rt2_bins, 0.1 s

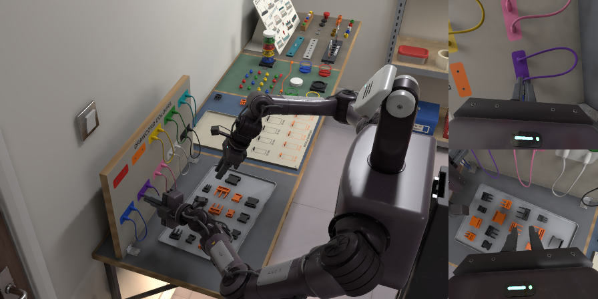R 559 -278 133, 41 19 -89, 41 -91 -1, 24. L 719 -83 136, 97 -23 -7, 0 27 -96, 3. Base. Camera 67 931 1276, 28 -73 -63, -93 -36 0

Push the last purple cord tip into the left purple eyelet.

0 128 128 128 128 128 128 199 128 128 128 128 128 128 205 128 128 128
